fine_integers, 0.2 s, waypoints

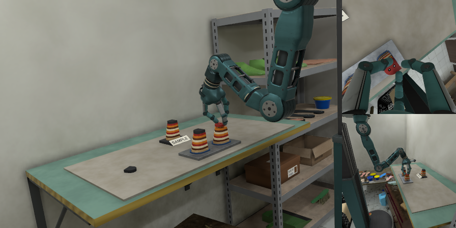R 443 -47 113, 1 -38 -92, -87 -45 18, 26, tips 0 -25 153, 13 7 149, -21 12 153. Base. Camera -428 905 409, 77 -61 -20, -64 -76 -11
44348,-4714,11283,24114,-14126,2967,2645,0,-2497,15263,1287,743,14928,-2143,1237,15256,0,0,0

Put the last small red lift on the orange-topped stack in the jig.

44339,-4724,10526,24195,-13988,2813,1168,0,-1809,14975,1258,730,14913,-1236,691,14886,-1,0,-6
